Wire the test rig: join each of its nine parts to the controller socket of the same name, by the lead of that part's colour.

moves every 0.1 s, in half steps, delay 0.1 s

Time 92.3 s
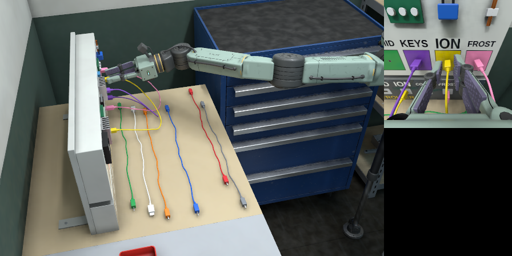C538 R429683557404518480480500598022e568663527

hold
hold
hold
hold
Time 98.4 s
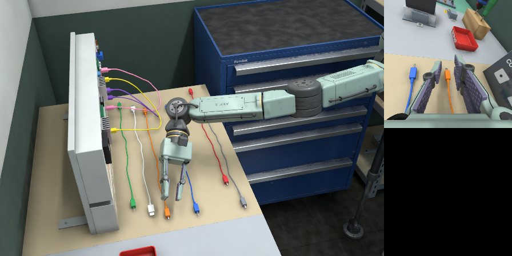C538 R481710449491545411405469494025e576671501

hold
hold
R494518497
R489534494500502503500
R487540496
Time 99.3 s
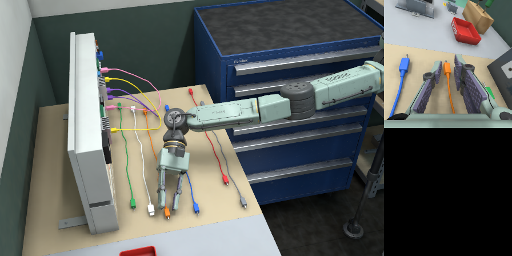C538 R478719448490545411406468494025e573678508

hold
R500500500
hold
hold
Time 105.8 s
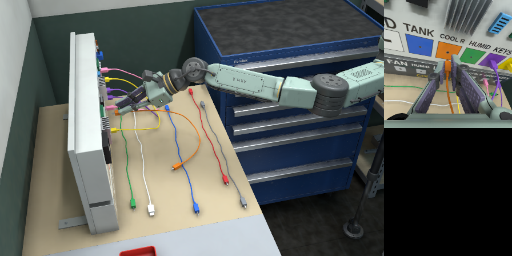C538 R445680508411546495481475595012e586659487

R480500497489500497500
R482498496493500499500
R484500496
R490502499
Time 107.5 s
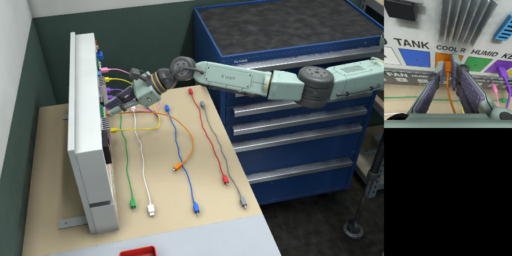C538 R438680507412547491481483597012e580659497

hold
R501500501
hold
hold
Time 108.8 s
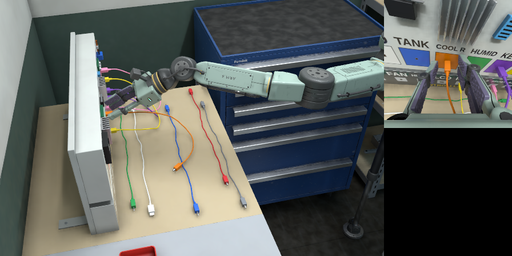C538 R438680507412547491481483597039e580659496

R537474500
R558470490500504500500
R572484476500508500500e565478424
R575508465503516500500e575492417
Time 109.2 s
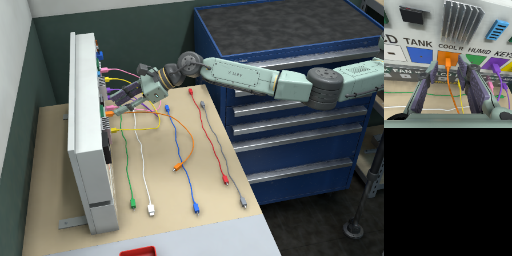C538 R445676507412547492482483597039e586656489

R567532465504530499500e574524421
R557548469504538499500e565546432
R550552473506540500500
R545548475507540499500
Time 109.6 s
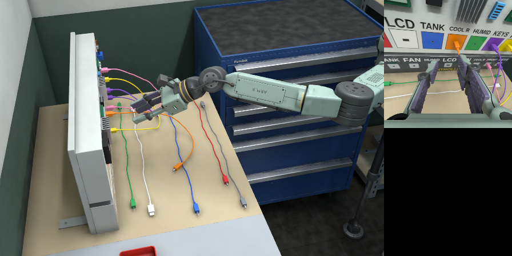C538 R459681500412547509500481598039e600659473

R544548476507542499500
R544548476507542499500
R543550478506540500500
R537546480506540500500
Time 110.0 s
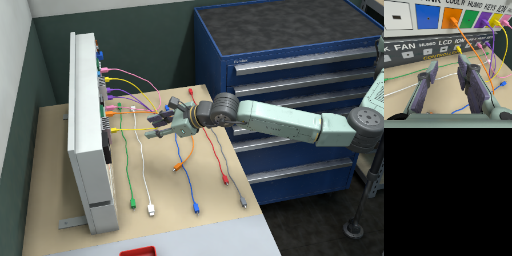C538 R469691495419547535527477593039e607676466

R535546482506540497500
R533544485506540497500
R530542487506540497500
R526540489506538497500
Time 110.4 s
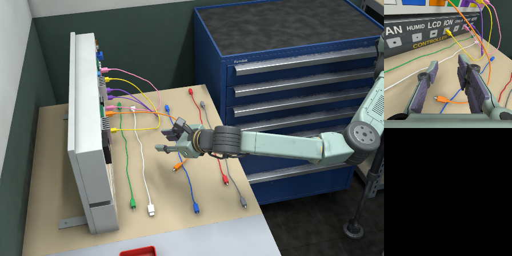C538 R477701491435545561555473579039e603687470

R521534490504536496500
R517530492501530496500
R514522494500524497500
R510514499501514499500
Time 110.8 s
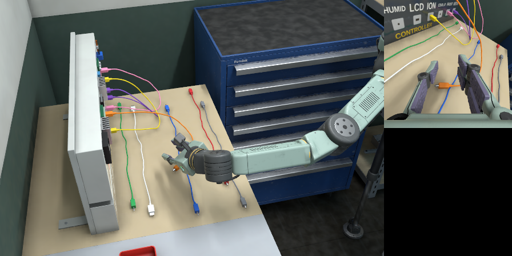C538 R481708488451545575571469564039e594685478

hold
hold
hold
hold
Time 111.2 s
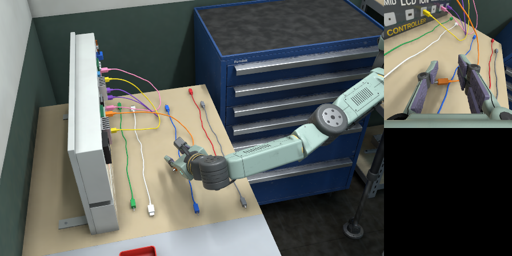C538 R482709488456544578574469559039e589682483

R499494499499490499484
R499486499499480499500
R501478496500472500500
R500474497500464500500
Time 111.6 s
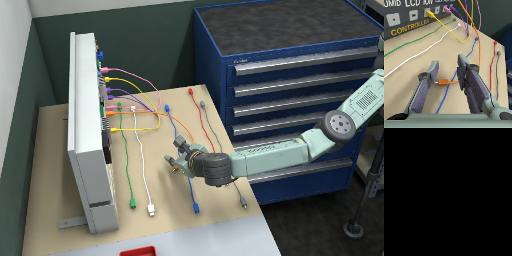C538 R482708488450545574568469566030e599687474

R499472499500462500500
R500472500501462501500
R501472499501462501500
R501472499500462500500
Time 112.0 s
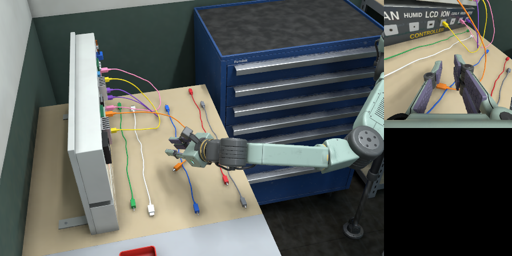C538 R482702488433545559550469581023e611689466

R500470497500462500500
R500472497500462500500
R500472497500462500500
R501472499501462501500
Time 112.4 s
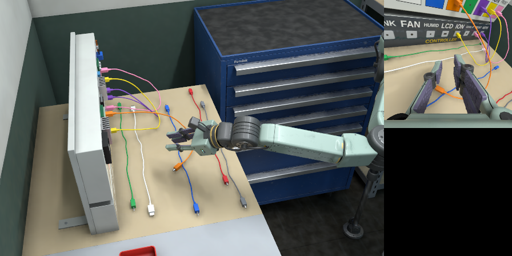C538 R482697487419545538526469591023e621682460

R501474499503462500500
R503474497501462499500e506428500
R501472499501464499500
R501472499500462500500
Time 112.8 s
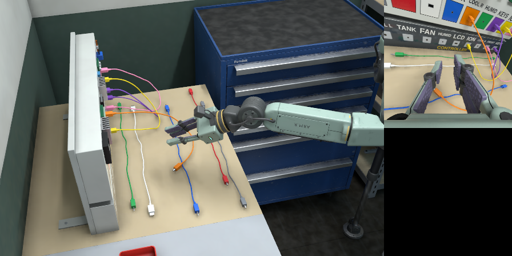C538 R483690487412545512497469595023e624664458

R500472497500462500500
R500472497501460501500
R503476497501460501500
R504480499500462500500e465486518
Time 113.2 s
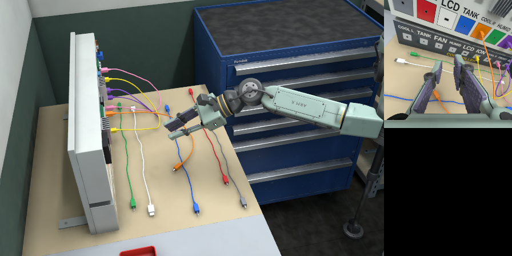C538 R483684487412545487471468590023e619663460

R506486500500462500500e462482521
R508494503500462500500e459486524
R513510507500460500500e459494524
R517522509500462500500
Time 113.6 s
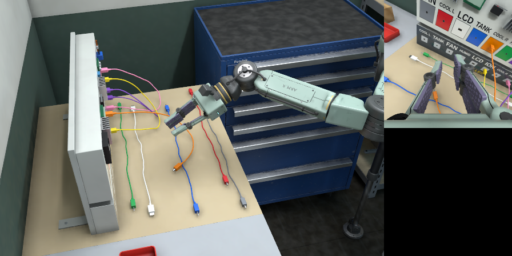C538 R484682487417545466450468580023e613661463

R520548511500464500500
R521578510500468497500
R517594509500478497500
R511590506500488500500
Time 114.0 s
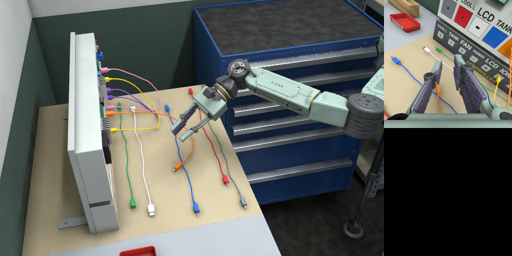C538 R488692489429545446431468565023e605664468

R507574504e494532503
R506558503
R503534503
R501514501
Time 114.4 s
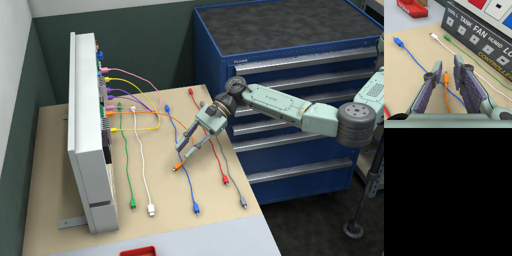C538 R490708490432545442428468561023e603672469

hold
hold
R494518503
R490536507e483498511
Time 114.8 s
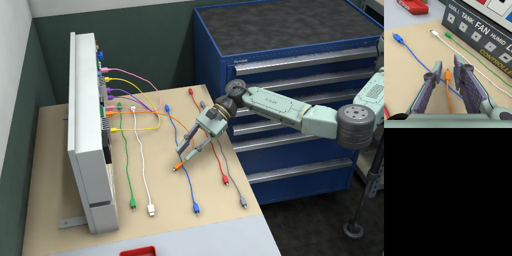C538 R490710490432545443428468561023e603673469

R490540510499500499500e480486514
R491530508e483490511
R493526507e487498510
R493526504500500500500e489500508
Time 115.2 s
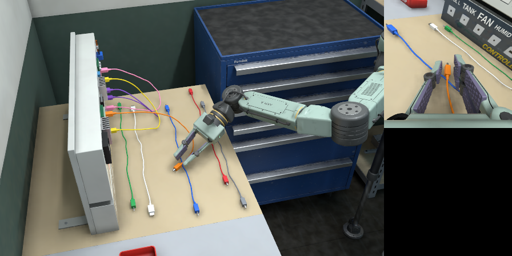C538 R488717492432545442427469561023e600672472

R496516504e494496506
hold
hold
hold
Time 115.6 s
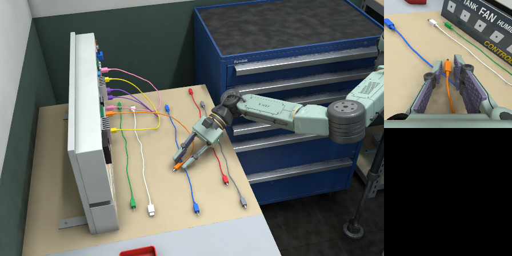C538 R487720492432544442427469561023e598671473

R499504501500500500477
hold
hold
R499504501503502500500
hold
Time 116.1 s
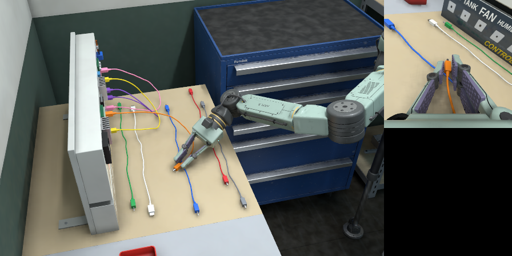C538 R487720492432544441427469561014e598671473

R500504500
hold
hold
hold
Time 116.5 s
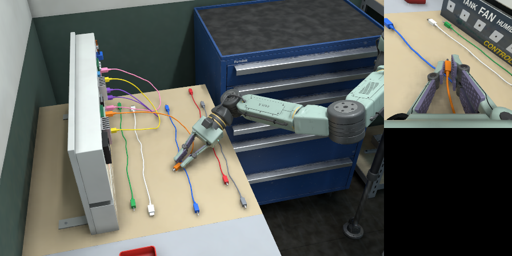C538 R487720492432544442428468561013e598672473

hold
R501476501
R499450510
R477446537500502500500
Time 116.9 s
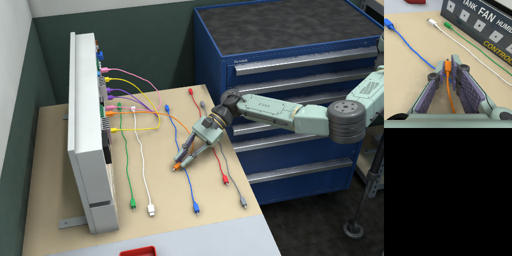C538 R487717493432545442428469561012e598669473

R453458569500506500500
R439470589499514499500
R436474592496524499500e456482549
R436472592496534499500
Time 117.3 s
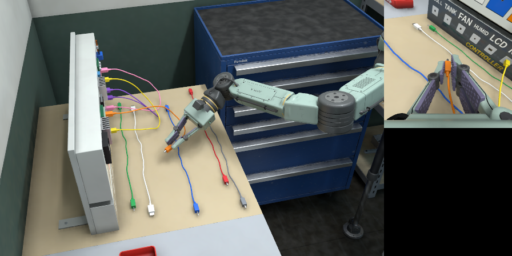C538 R479709505429545446430469565012e591667480

R437474587496538499500
R437476585497542497500
R440480576497540500500
R443484562497538500500
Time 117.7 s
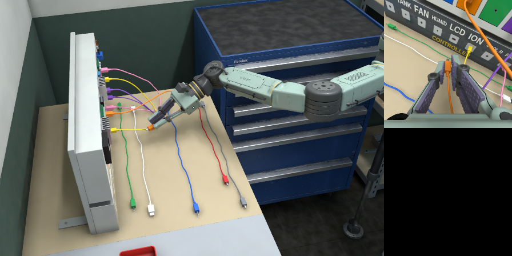C538 R464703526417545467452473583012e583664490

R443494548497536500500
R439506527497534500500e490502516
R441518511497530500500
R442524512497522500500
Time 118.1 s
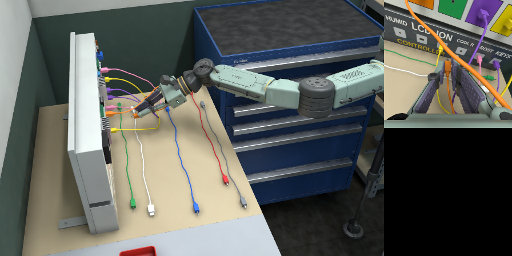C538 R453702535412545484471475592012e581665493

R449526522499512501500
R456526530
R466522525
R482514515
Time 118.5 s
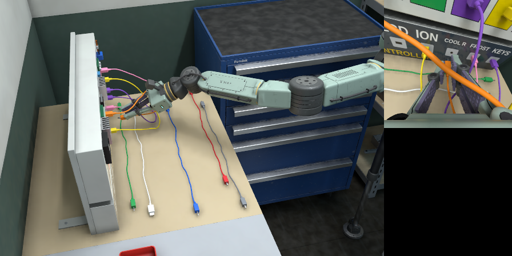C538 R442707539411545494481476595012e576669501

R494504503
hold
hold
R486502497
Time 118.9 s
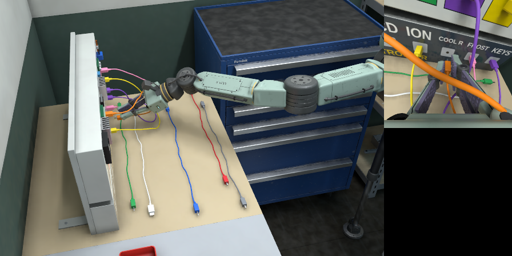C538 R439709541411545493481476595012e574670505

R475502494
R475502497
R482500496500500500500
R486498497
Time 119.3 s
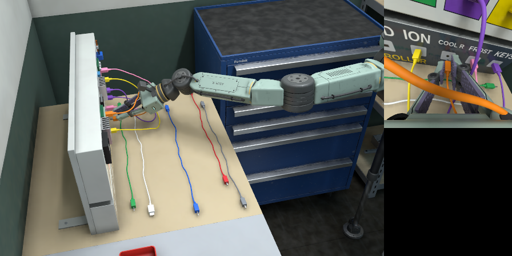C538 R435709540411545493481476595012e573671509

R487498496
R493500499
hold
hold
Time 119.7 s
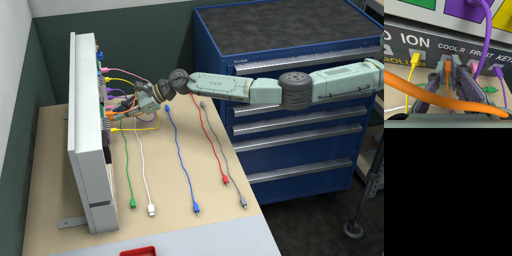C538 R433709540411545494481476595012e572672512

R487502499
R480502497
R477504497500500503500
R473506496
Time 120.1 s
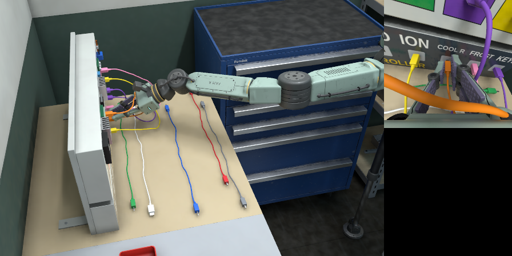C538 R432709540411546494481476595012e571672514

R477506494
hold
hold
R492504500
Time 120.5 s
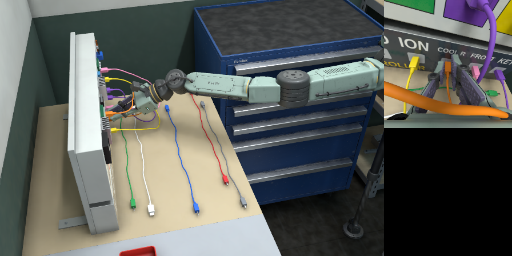C538 R431709539411545494481476595012e571673515

R501502501501500501500
R501502501
R501502501
hold
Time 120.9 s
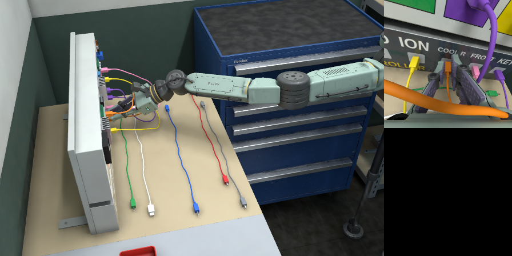C538 R431709539411545494481476595012e571672514

hold
R501502501499500499518
hold
hold
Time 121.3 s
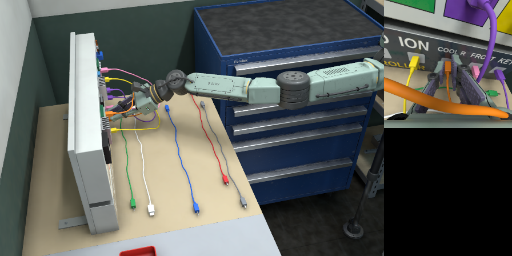C538 R431709539411545493481476595015e571672514

hold
hold
hold
R511492500e507486484
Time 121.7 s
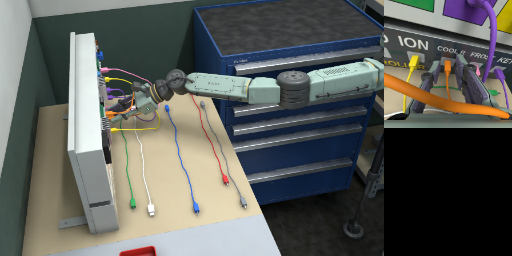C538 R431709539411545493481476595030e571672514

R531476500e517472458
R552462502
R564462505
R571462509
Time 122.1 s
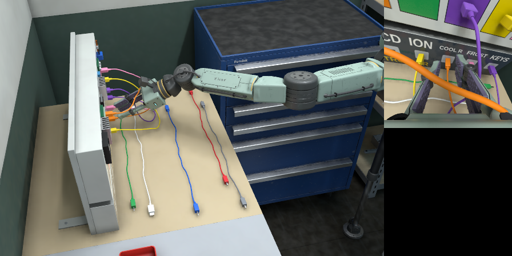C538 R441703540411545493481476595030e576666503

R578462510
R583462510e541460442
R588462512e543458446
R586464513e540466452
